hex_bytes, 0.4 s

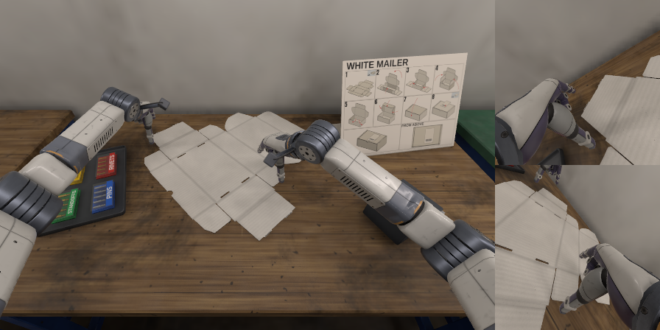R 67 493 499, -8 99 15, -49 -17 86, 72, tips 15 -12 123, 16 106 124, 6 44 74, -10 40 66, -21 39 60. L -332 493 676, -3 98 17, 17 18 -97, 72, tips 15 12 123, 16 -106 124, 6 -44 74, -10 -40 66, -21 -39 60. Base. Head 0 45. Camera 546, 0 71 71, 100 0 0

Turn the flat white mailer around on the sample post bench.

8097BB9768008008004088008008008008008008008008008008008008008008007F784E972800800800408800800800800800800800800800800800800800800800800800800800800
